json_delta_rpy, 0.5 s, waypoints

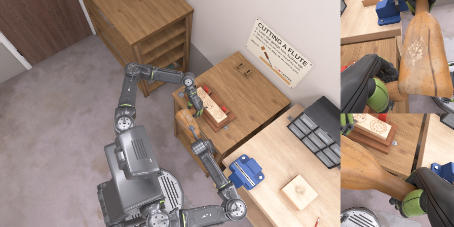R 372 54 988, -29 12 -95, 96 7 -29, 0, tips 13 51 118, 20 39 121, 5 34 117, -11 44 118, -27 48 108. L 411 263 975, -38 -10 -92, -54 83 13, 25, tips -15 -22 118, 20 -58 123, 5 -65 124, -12 -72 123, -27 -68 109. Base. Camera 107 -254 2278, 14 39 -91, 93 -37 -2

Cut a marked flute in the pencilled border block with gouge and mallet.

{"right": {"position": {"x": -72.9, "y": -20.2, "z": 40.0}, "rotation": {"roll": 4.9, "pitch": 2.0, "yaw": 11.5}, "thumb": {"thumb_x": 5.9, "thumb_y": 28.4, "thumb_z": -15.8}, "index": {"index_x": -2.2, "index_y": -19.0, "index_z": -12.6}, "middle": {"middle_x": -0.6, "middle_y": 0.3, "middle_z": 0.6}, "ring": {"ring_x": -0.4, "ring_y": -0.5, "ring_z": 0.3}, "little": {"little_x": 0.8, "little_y": -0.7, "little_z": -0.6}}, "left": {"position": {"x": -5.2, "y": -2.2, "z": 2.0}, "rotation": {"roll": 0.2, "pitch": 0.2, "yaw": 0.0}, "grip": 0.12, "thumb": {"thumb_x": 18.6, "thumb_y": -34.4, "thumb_z": -7.6}, "index": {"index_x": 0.0, "index_y": 11.1, "index_z": -5.0}, "middle": {"middle_x": -0.3, "middle_y": 6.9, "middle_z": -2.3}, "ring": {"ring_x": 0.2, "ring_y": 6.2, "ring_z": -1.3}, "little": {"little_x": 0.7, "little_y": 4.2, "little_z": -0.9}}}
